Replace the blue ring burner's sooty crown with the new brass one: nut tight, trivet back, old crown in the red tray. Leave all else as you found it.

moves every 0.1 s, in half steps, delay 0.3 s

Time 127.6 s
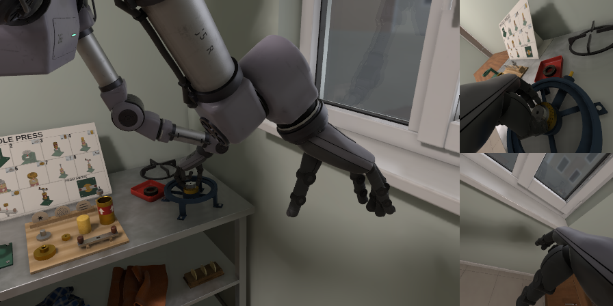C522 R535564364500600500598500520096t515488623i526605624m505606625r484606622l460602603e466463314 L461645545500600501600500500036t515478625i523428626m505428625r489460566l473462560e423566506

Lt500493500i499508500m500506501
Lt500490500m500509500
Lt500498500i499507500
L500500500500510500500t500496499i500503499m500504498
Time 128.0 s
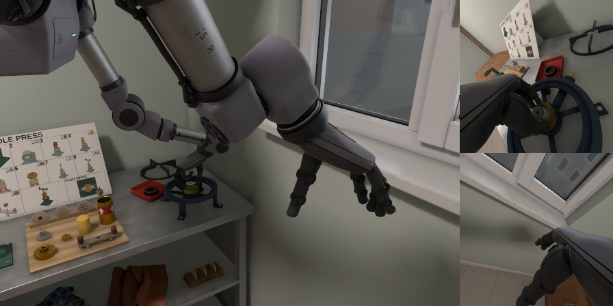C522 R535564363500600500598500520096t515488623i526605624m505606625r484606622l460602603e466463314 L461645545500600500600500501032t515476625i522430626m505429626r489460566l473462560e423566506

L502500499499530498500t501489497i500505498m500507497r500500498l500500498
L503502501499560498500t502482495i499507497m500509496r500500497
L502502499500592500500t502482494i499509497m500511495l500500497
L502502499500612500500t501484496i499508498m500510496r500500497
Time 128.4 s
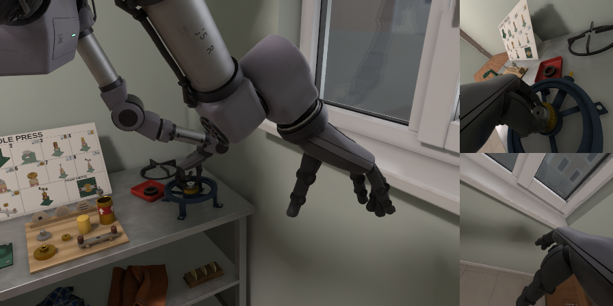C522 R535564363500600500598500520096t515488623i526605624m505606625r484606622l460602603e466463314 L461645545500600500600500495026t515474625i522435626m505432626r489460566l473462560e423566506

L502500499502622499500t502483495i499509497m500511495r500500497l500500498
L502500499501620497500m500511496l500500498
L501500497499620498500r500500497l500500498
L501500497499622498500l500500498
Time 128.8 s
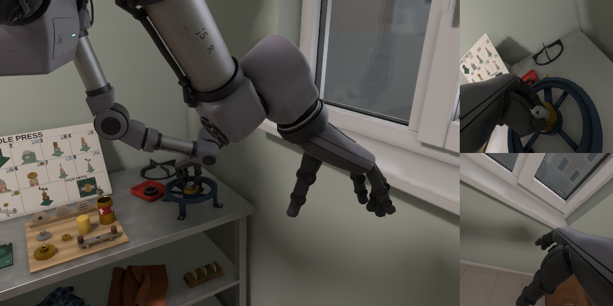C522 R535564363500600500598500520096t515488623i526605624m505606625r484606622l460602603e467463314 L461645545499600499575500434025t515473624i522435626m505431626r489460562l473462556e413570497

L499500498501624497500
L499502498501622497500t501483495r500499498l500499498
L499502498499622498500
L499500498497620499500
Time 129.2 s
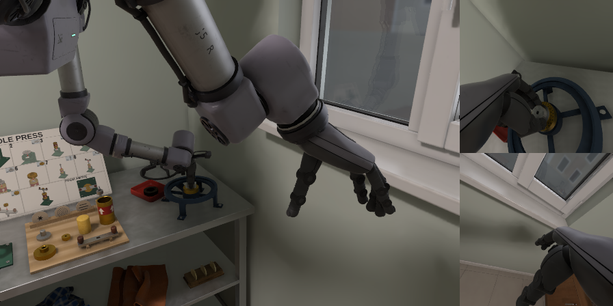C522 R535564364500600500598500520096t515488623i526605624m505606625r484606622l460602603e467463314 L461645544499600500497500400025t515473624i522435625m505431626r489460559l473462554e391572491

L497500499499604498500r500499499l500499499
L497500499499596498500
L497500499497594499500
L497500499498594501500r500499499l500499499
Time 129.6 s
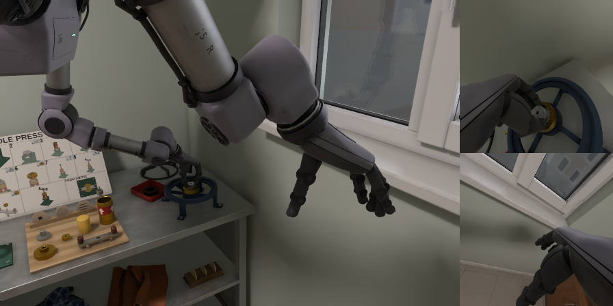C522 R535564364500600500598500520096t515488623i526605624m505606625r484606622l460602603e466463314 L461645544499600500423499436025t515473624i522435625m505432626r488459557l473461552e373569499

L497500499498596501500
L496502500498600501500
L496502502498604501500
L496502502496612502500
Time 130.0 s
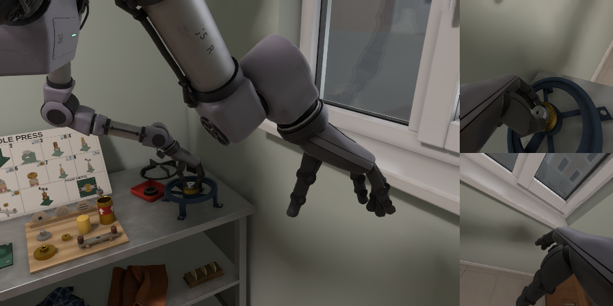C522 R535564363500600500598500520096t515488623i526605624m505606625r484606622l460602603e466463314 L461645544500600501400500499025t515473624i522435625m505432626r488458556l472460551e369565514

L496500502496618502500
L496500502498620501500
L499500503498620501500
L499500503499622503500
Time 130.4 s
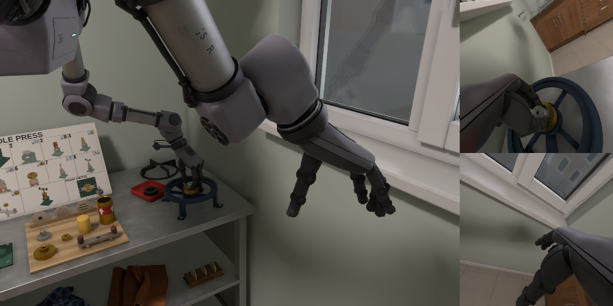C522 R535564364500600500598500520096t515488623i526605624m505606625r484606622l460602603e466463314 L461645544500600501428499569025t515473624i522435625m505432626r488457556l472460551e378561530

L499500503499622503500
L499500503502622504500
L501500502502622504500
L501500502501604502500
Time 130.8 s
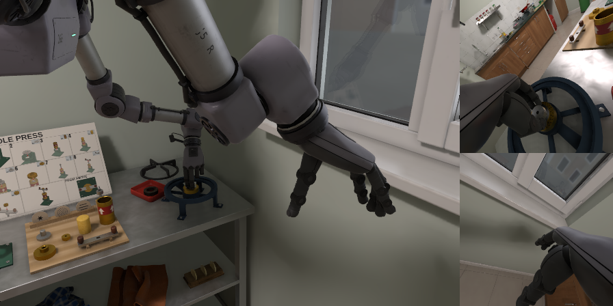C522 R535564363500600500598500520096t515488623i526605624m505606625r484606622l460602603e467463314 L461645544501600500505500600025t515473624i522434625m505431626r488457556l472460551e402562530

L501500502501582502500
L500500500501548502500
L500500500501520502500
hold
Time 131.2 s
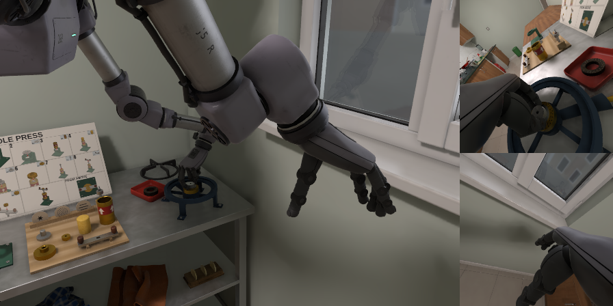C522 R535564363500600500598500520096t515488623i526605624m505606625r484606622l460602603e467463314 L461645544501600499575500566025t515473624i522434625m505431626r488457556l472460551e422563519

Lt501489497i499507498m500509496
Lt501491498i500505499m500507497
Lt500496499i500502499m500503499
L500498500502498499500t500499500i500499500m500499500
L500498500502480499500t500501500
